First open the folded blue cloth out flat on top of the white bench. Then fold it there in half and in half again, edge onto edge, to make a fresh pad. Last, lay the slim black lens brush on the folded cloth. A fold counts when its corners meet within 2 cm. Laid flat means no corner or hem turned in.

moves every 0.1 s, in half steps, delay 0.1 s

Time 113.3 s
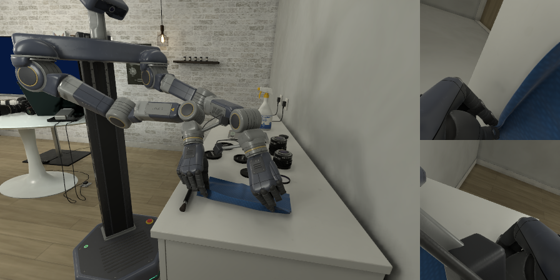C518 R494581379530595496473504404003t515534624i516561626m506543570r490541563l478540555e414539442 L538582364551586505520483597000t512460626i516447626m506455563r490457556l478458551e489528458

R500500510485500505500i500501500m500500502l501500502
R499502508r500500502
R499504506r500500501l501500502
R499504504i500499500m500501501r500499501
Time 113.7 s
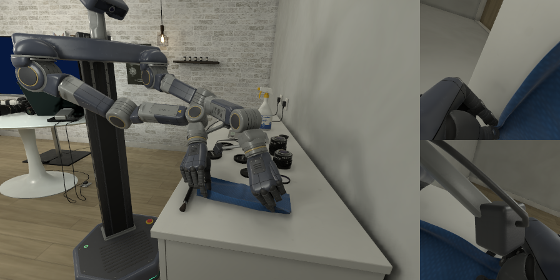C518 R495581381526595484473491404013t515527624i515567626m507543573r490541565l479539558e414539442 L538582364551586505520483597000t512460626i516447626m506455563r490457556l478458551e489528458

R496502499
R495498495l500500501
R491498492
R490498488
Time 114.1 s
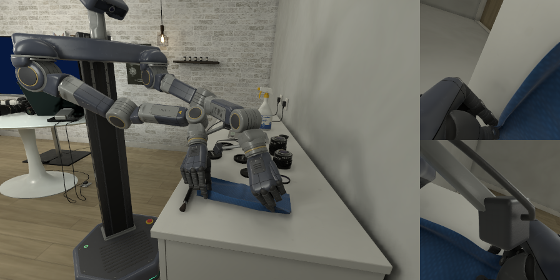C518 R495582381526595484473491404013t515527624i515567626m507543574r490540566l479539559e414539442 L538582364551586505520483597000t512460626i516447626m506455563r490457556l478458551e489528458

R490498488
R490498486
R490498488
R490498490
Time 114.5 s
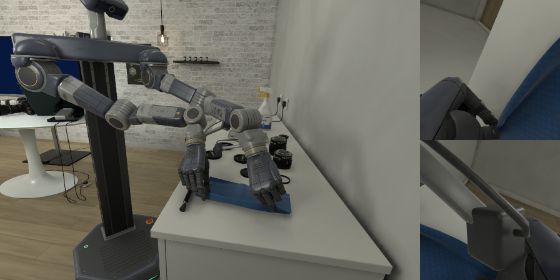C518 R494582378526595484473491404013t515527624i515567626m507544574r490540566l478539560e413540441 L538582364551586505520483597000t512460626i516447626m506455563r490457556l478458551e489528458

R493498495
hold
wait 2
R496500499
hold
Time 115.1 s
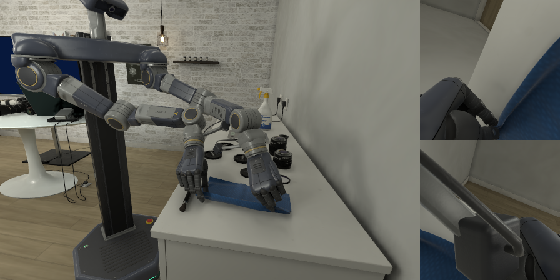C518 R493582376526595484473491404013t515527624i515567626m507544574r490540566l478539560e413541441 L538582364551586505520483597000t512460626i516447626m506455563r490457556l478458551e489528458

R493500495
R492498490
R490498488
R490498488
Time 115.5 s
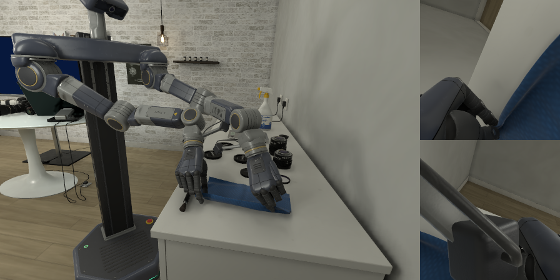C518 R492582375526595484473491404013t515527624i515567626m507544574r490540566l478539560e413541440 L538582364551586505520483597000t512460626i516447626m506455563r490457556l478458551e489528458

R490498488
R492498488
hold
hold
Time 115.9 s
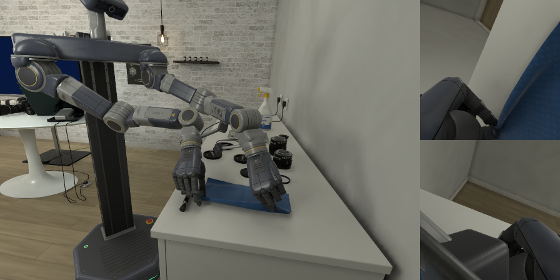C518 R491582372526595484473491404013t515527624i515567626m507544574r490540566l478539560e412542440 L538582364551586505520483597000t512460626i516447626m506455563r490457556l478458551e489528458

hold
R486478501502496498500 Lt504489496i502510496m500500501r500500501
R475456503504490499500 Lt504502499i500497500m500501505r500502503l501502502
R462444505504486501500e489514535 L496496497t503517500i499482500m500499507r500501505l501502505
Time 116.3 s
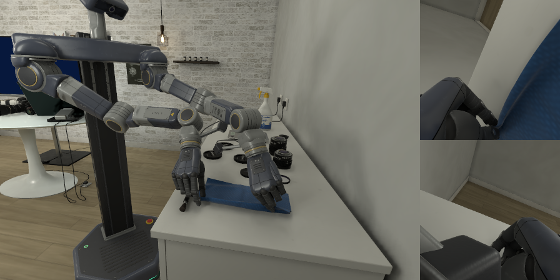C518 R490580372527595485474492404013t515527624i515567626m507544574r490540566l478539560e412543441 L538582364551586505520483597000t512460625i516447626m506455563r490457556l478458551e489528458

R452442507504482501500e489514537 L495492495496498501500t503523499i498477500m500501509r500502505l501502508
R439446509506474503500 L493486493487496502500i499480499r500501504l500501506
R431454509503470507500 L495482493483492503500m500501504r500500502
R439464509502468509500 L496472497485486505500t500503500r500500502l500500502
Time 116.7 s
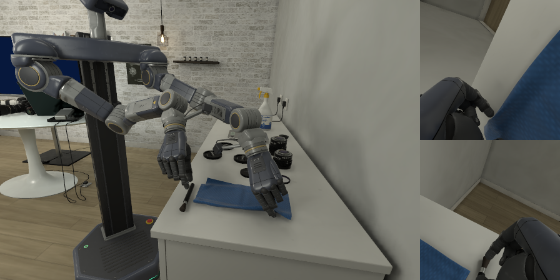C518 R480568374527596493489496401013t515527624i515567626m507544574r490540566l478539560e409547449 L537581363550587502519487597023t515480625i515426626m506456572r490459562l479461558e489528458

R452472505502466511500 L498462502488478508500m500500501r500500502
R461478503504466511500 L497456506492474511500r500500502
R467482502504466511500 L494456511492472511500r500500502
R474486497500466510500 L491468515492468511500
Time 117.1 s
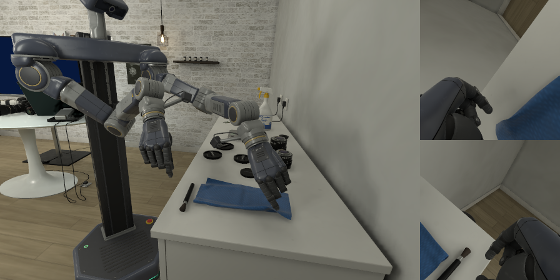C518 R469562376521598502515498401013t515527624i515567626m507544574r490540566l478539560e406550452 L537573363544590501504497600028t515483625i515423625m506456574r490459564l479461560e492527461

R482492497497464507500 L489480514492468511500r500501501
R488494498495464503500 L490488512492466509500
R491496496495464503500e502500490 L488492512492466509500
R491496494495464503500 L486494512492466509500
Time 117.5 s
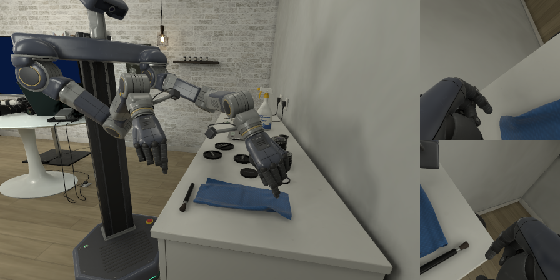C518 R465560375515599505541498409013t515527624i515567626m507544574r490540566l478539560e406551449 L535569366536593505479503598028t515483625i515423625m506456574r490460566l479461560e494527464

R493496497495466503500 L487496514492464509500e502496500
R493498497497466504500 L485498515492464511500
R493498497497464504500 L485496515492466511500
R493496495495464503500 L485498515492466509500
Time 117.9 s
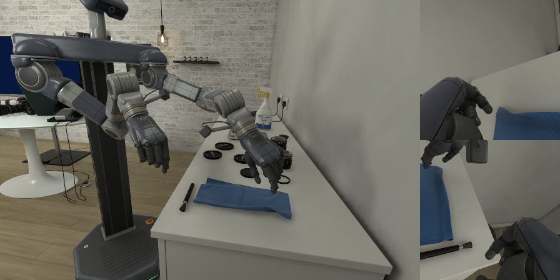C518 R464560374511599506565497424013t515527624i515567626m507544574r490540566l478539560e406551446 L533568369528596507453507588028t515483625i515423625m506456574r490460566l479461560e495527466

R491498494495464503500 L485498515494466509500
R491498494496466501500 L485498515494466509500
R493498495498466502500 L483498515492466509500
R493498495497464504500 L483498515492466509500
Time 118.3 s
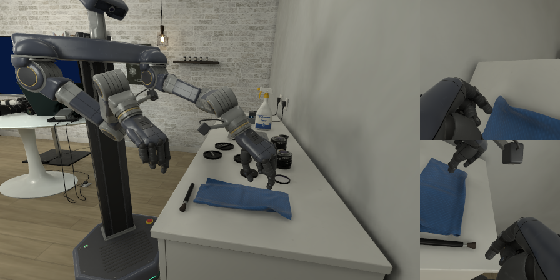C518 R462560373507600504583497444013t515527624i515567626m507544574r490540566l478539560e407551441 L530568372518598508431507572028t515483625i515423625m506456574r490460566l479461560e494528466

R491498494495464503500e507486473 L485498515492464511500
R491498496495466503500 L485498515492464509500
R493496497496466501500 L485498517492466509500
R493498495498464502500 L485500517492466509500e497498493
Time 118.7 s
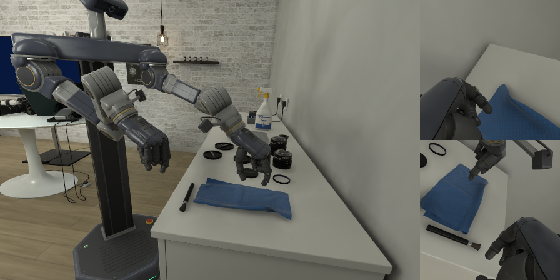C518 R461559372503600503595498469013t515527624i515567626m507544574r490540566l478539560e408549435 L526568375509599505414505550028t515483625i515423625m506456574r490460566l479461560e493529465

R491498494497466504500 L485500515494466509500
R493498495495470503500 L487498514494472509500
R494498497498476502500 L490498512495478507500
R494498499500486500500 L492498509497486504500
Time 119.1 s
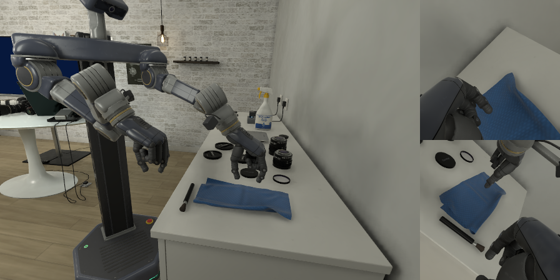C518 R460559370500600500600500495013t515527624i515567626m507544574r490540566l478539560e408547428 L523568378501600501404501528028t515483625i515423625m506456574r490460566l479461560e493530464

hold
R498498502
hold
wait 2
L500498500
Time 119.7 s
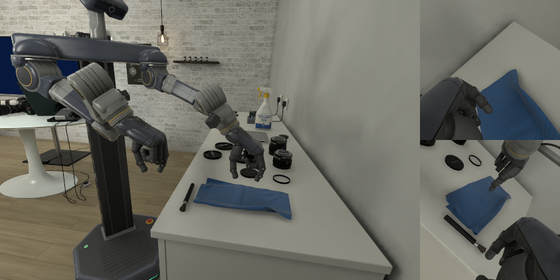C518 R460559370500600500600500501013t515527624i515567626m507544574r490540566l478539560e409546427 L523568379500600500402500522028t515483625i515423625m506456574r490460566l479461560e492530464

hold
hold
hold
L482510509500498498500
L466522518500496498500
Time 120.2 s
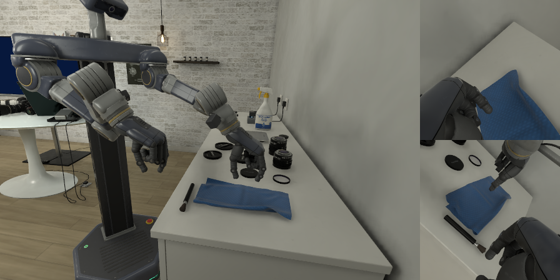C518 R460559370500600500600500501013t515527624i515567626m507544574r490540566l478539560e409546427 L523568379500600500402500522028t515483625i515423625m506456574r490460566l479461560e492530463

L455534524500494498500
L450540527500492498500
L455536524500492500500
L468530518
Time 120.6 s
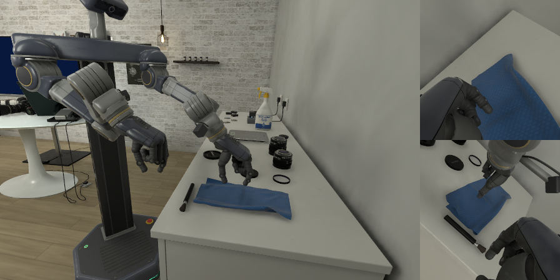C518 R460559370500600500600500501013t515527624i515567626m507544574r490540566l478539560e409546427 L514576384501600500402501517028t515483625i515423625m506456574r490460566l479461560e491537467

L482526511500498500500e497512506
L493524503
L494516497500498500500
L491506492500494500500
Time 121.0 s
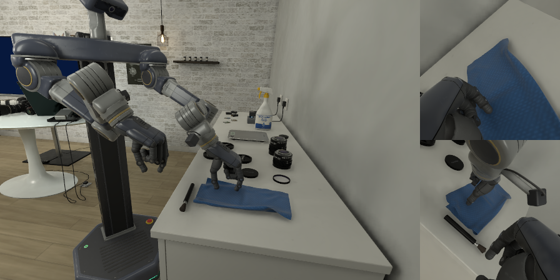C518 R460559370500600500600500501013t515527624i515567626m507544574r490540566l478539560e409546427 L510582386501600500401501515028t515483625i515423625m506456574r490460566l479461560e490541469

L490500490500492500500
L488500490500492500500
L488500490500492498500
L490500490500494498500
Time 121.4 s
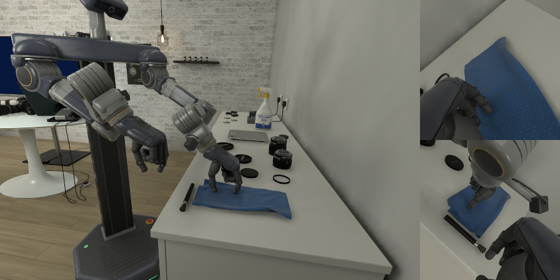C518 R460559370500600500600500501013t515527624i515567626m507544574r490540566l478539560e409546427 L508583384501600500400501510028t514482624i515423625m506456574r490460566l479461560e489540465

L493500495500496500500t502501500
hold
hold
hold
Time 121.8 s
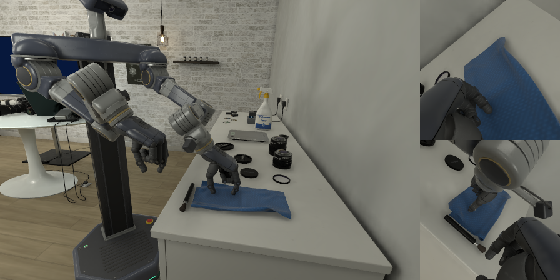C518 R460559370500600500600500501013t515527624i515567626m507544574r490540566l478539560e409546427 L507583383501600500400501506027t515482624i515423625m506456574r490460566l479461560e487540463

R496500497 L510498502
R497500493 L520498504
R498498491 L525500507t501501500
R496498491 L523498506
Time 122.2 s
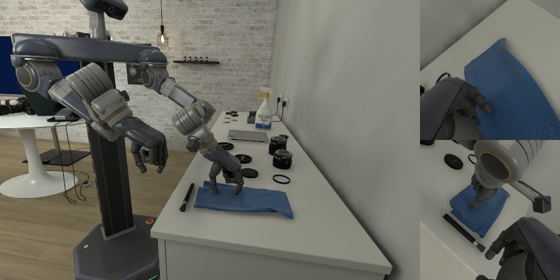C518 R459559369500600500600500501013t515527624i515567626m507544574r490540566l478539560e408546426 L510583383501600500400501506029t516483624i515423625m506456574r490460566l479461560e488540463

R494498489500498500500 L519488506t500499500
R495498485500496500500 L511474504t499493499i500505500m500500499r500500499l500500499
R495498481498492500500 L499464506499506496500t500489499i501509499m500500497r500500497l501500497
R493500480498490500500 L490462510497512493500t499500500i500499500m500500501r500500501l501500500e515490517
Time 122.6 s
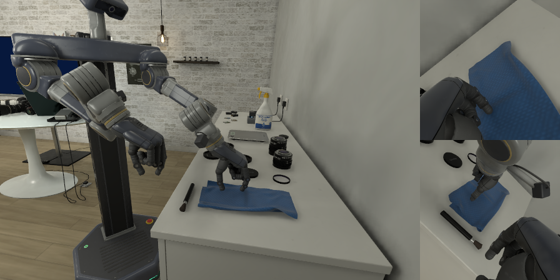C518 R459559366500600500600500503013t515527624i515567626m507544574r490540566l478539560e409545424 L514579384501600500400501507025t516480624i515426625m506456573r490460565l479461560e489538465

R497498485500490500500 L483472517494518489500r500500501l500500501e518500534
R500498492500492500500 L475486524493526484500m500500502
R501498494500492500500 L472494527493530482500
R499498494500492500500 L475494526493530482500
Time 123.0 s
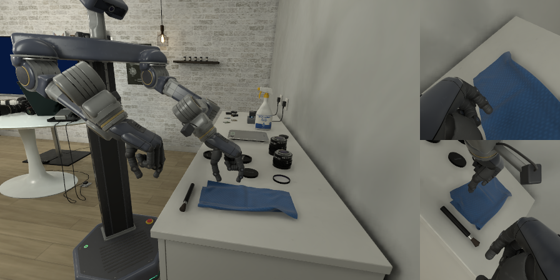C518 R459559363500600500599500511013t515527624i515567626m507544574r490540566l478539560e408543419 L510575388511599494403512523027t515482624i515424625m506456574r490460566l479461560e493539472

R499500494500492500500 L473494525493530482500
R499500494500492500500 L473496525491530484500
R500498492500492500500 L473496525491530484500e507512558
R499498494500490498500 L475494526493530482500e507506558
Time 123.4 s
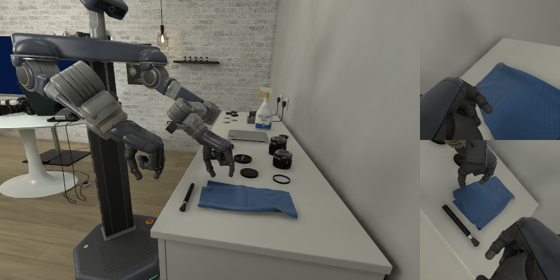C518 R459559361500600500599500517013t515527624i515567626m507544574r490540566l478539560e408541416 L505574393521596484414526543027t515482624i515423625m506456574r490460566l478461560e495544486

R501498494500490498500 L475494526493530482500e505506560
R499500494500492500500 L475494526491530484500e501504561
R499500494500492500500 L475496524491528484500
R501498494498492500500 L478500522491528484500
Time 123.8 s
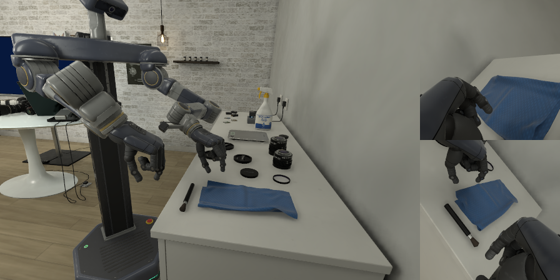C518 R460559359500600500597500524013t515527624i515567626m507544574r490540566l478539560e408539413 L501572398529592472430540559027t515482624i515423625m506456574r490460566l478461560e496545500

R501498492500494500500 L485514517489528484500
R501498492500496500500 L492528513485528485500
R501498494500496500500 L492532509484526489500
R501500496500496498500 L494526509487520492500
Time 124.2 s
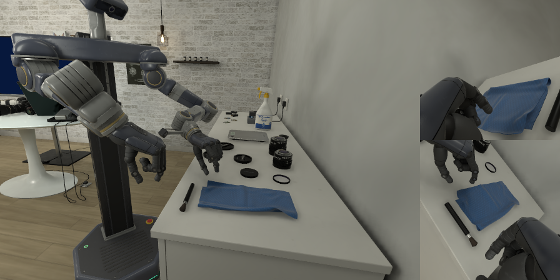C518 R461559358500600500596500529013t515527624i515567626m507544574r490540566l478539560e408537410 L498576401532584457450554567027t515482624i515423625m506456574r490460566l478461560e493548515

L495514505493512495500
hold
hold
hold
L500498500498514500500t500491500i500507500e512478510
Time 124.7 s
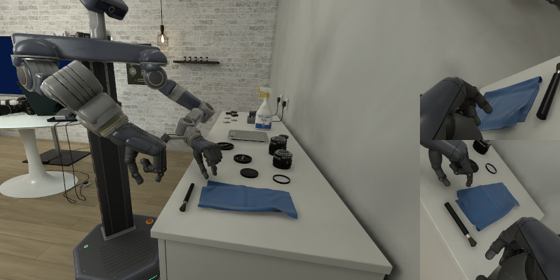C518 R461559357500600500595500530013t515527624i515567626m507544574r490540566l478539560e408536409 L497579402531581450457559568027t515482624i515423625m506456574r490460566l478461560e489551522

L500498500498528500500t500488500i500511500
L500498502498534500500t500488500i500511500
L498496502498536500500t500491500i500510500
L498496500498536500500t500496499i500504499l500500499
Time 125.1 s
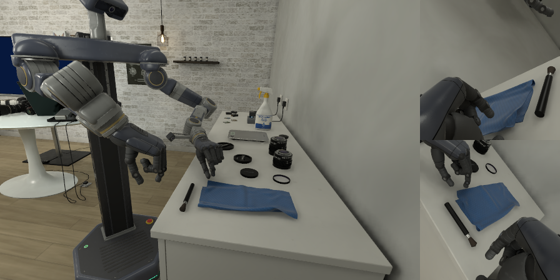C518 R461559357500600500595500530013t515527624i515567626m507544574r490540566l478539560e408537410 L497579401523580445469560574012t515472624i515433625m506456574r490460566l478461560e492544526

L500498498496536499500t500499500i500501500l501500500
L500498498496534499500t500498499i500502499
L498498500498530500500t501490497i501510497m500500498r500499498l500500498
L496502497500518500500t500501500i500501500m499500500r500499500l500499500
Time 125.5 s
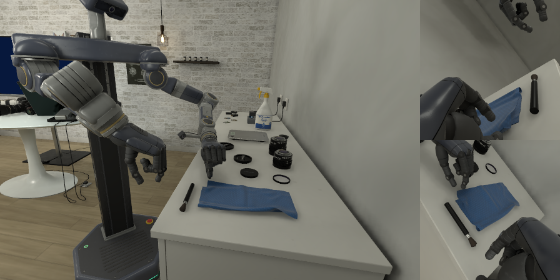C518 R461559357500600500595500530013t515527624i515567626m507544574r490540566l478539560e408537409 L497579401507579439490561578006t515468624i515437625m506456574r490460566l479461560e494538529

L497508493t501496499i501503499m500500499r500500499l500500499
L498508491t499504502i499496502m500500501r500500501l500500501
L498508491t500498500i500501500
L498506489t501491497i501508497m500500498r500500498l500500498
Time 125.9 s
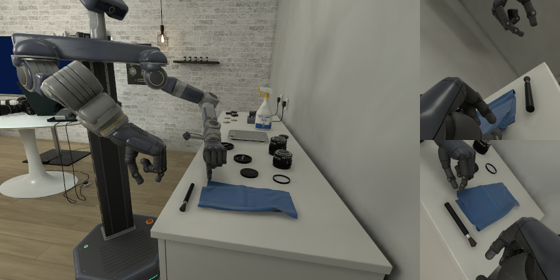C518 R461559357500600500595500530013t515527624i515567626m507544574r490540566l478539560e408537409 L497580400502579439497561579000t515464623i516441624m506456573r490460565l479461559e495538527

L498502487t500499500i500499500m500500501r500500501l501500500
L499500486t500495499i500503500m500500499r500500499l500500499
L499498486t499507503i499494503m500500502r500500502l500500502
L498498491t500501501i500499501m499500500r500500501l500500501
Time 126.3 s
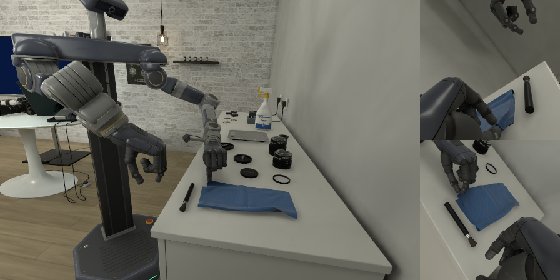C518 R461559357500600500595500530013t515527624i515567626m507544574r490540566l478539560e408537410 L497581397502579439497561579000t516461623i516443624m506456574r490460565l479461559e495539524

Lt501495499i501504499m500500498r500500498l500500498
Lt500504500i500498500m500500501r500500501l501500500
Li499497501m500500501r500500501l500500501
hold
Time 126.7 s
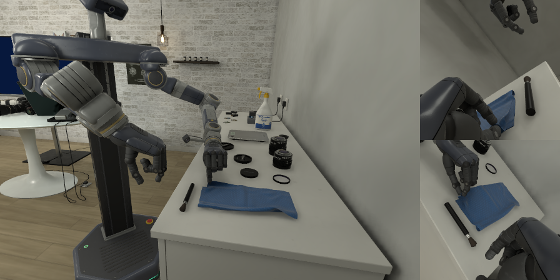C518 R461559357500600500595500530013t515527624i515567626m507544574r490540566l478539560e408537410 L497581396502579439497561579000t516460623i517444624m506456573r490460564l479461558e496539523

hold
hold
L498500502
L498504502
L498508502
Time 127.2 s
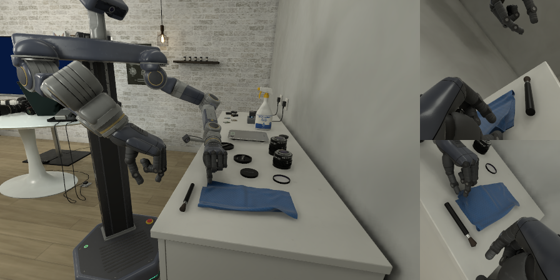C518 R461559357500600500595500530013t515527624i515567626m507544574r490540566l478539560e408537410 L497581396502579439497561579004t515467624i516440626m506456574r490460566l478461560e496539523

L498508502t500501501
hold
Lt499505502
Lt499506502
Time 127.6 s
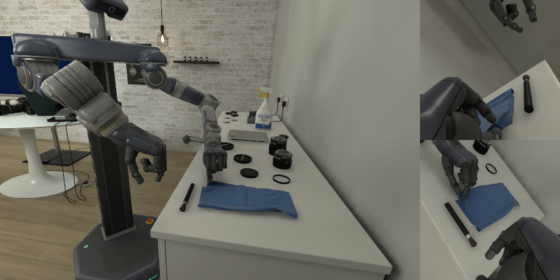C518 R461559357500600500595500530013t515527624i515567626m507544574r490540566l478539560e408537409 L497582396502579439496561579000t516462623i516440626m506456574r490460566l478461560e495540523

Lt499502502i500504500
R498498500 L498504500t500499501i501505500
Lt500498501i501506500
L498504500t500497501i501506500
Lt499498501i500506500
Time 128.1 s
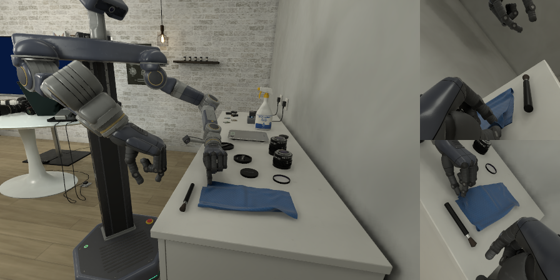C518 R461559357500600500595500530013t515527624i515567626m507544574r490540566l478539560e408536409 L498583396502579439497561579000t516459624i516444626m506456574r490460566l478461560e495541523

Lt499496500i501507498
Lt499496500i501509498
Lt500495498i502509497r500500499l501500499
Lt501487495i503517494m500500497r500500497l501500498
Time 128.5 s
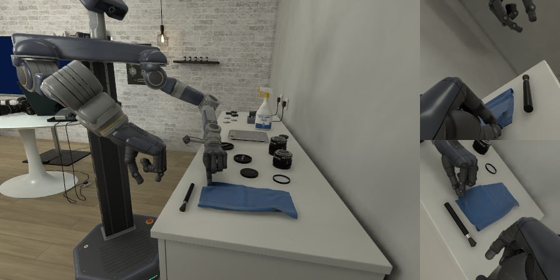C518 R461559357500600500595500530013t515527624i515567626m507544574r490540566l478539560e408536409 L497582396502579439497561579000t515458625i516446626m506456574r490460566l478461560e495541523

Lt502479490i505525489l501500497
Lt502478490i505526488m500500497r500500497
Lm500500497r500500497l501500497
L498502502i505525489m500500497
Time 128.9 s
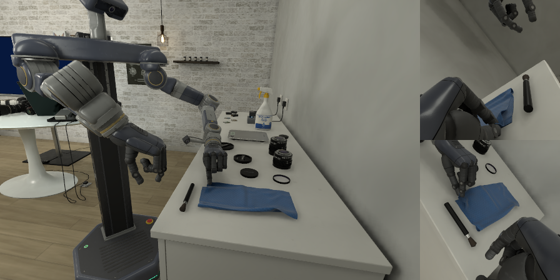C518 R461559357500600500595500530013t515527624i515567626m507544574r490540566l478539560e408536409 L497583396502579439497561579000t515458625i516447626m506456571r490460563l479461557e495541523

L499492496502498500500m500500497r500500497l500500498
L500478488504496503500m500500497r499500497l500500498
L500464480507494505500m500500497l500500498
L500458476509494506500m501500497r500499497l500499498
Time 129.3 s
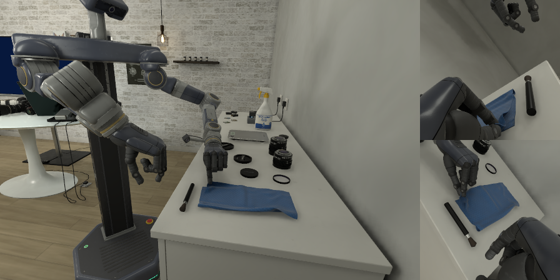C518 R461559357500600500595500530013t515527624i515567626m507544574r490540566l478539560e408536409 L498581395502580440495560580000t515458625i516448626m506456568r490460560l479461554e497537522

L503458472509494508500m501500497r500499498l500499498
L506460469509492508500r500499498
L509462465509492508500m500499498r500499499l500499499
L509464461509492508500l500499499
